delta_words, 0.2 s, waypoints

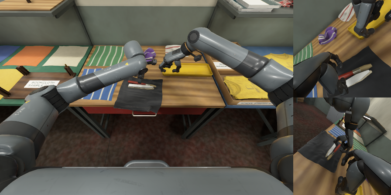R 127 435 488, 0 100 0, -98 0 20, 19, tips 17 21 107, 26 71 109, 6 44 75, -13 40 66. L -35 486 465, -1 96 -28, -3 -28 -96, 14, tips 17 -25 108, 26 -68 109, 6 -44 75, -13 -40 66. Base. Head 0 55. Camera 1304, 0 82 57, 100 0 0

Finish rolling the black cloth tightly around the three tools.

R right 0 tipaway 0 close 1t500501500i500499500m500500499r500500499 L left 8 up 16 away 5 tipaway 2 cw 6 open 2t500501500i500499500m500500500r500500500 B500500500 E501500
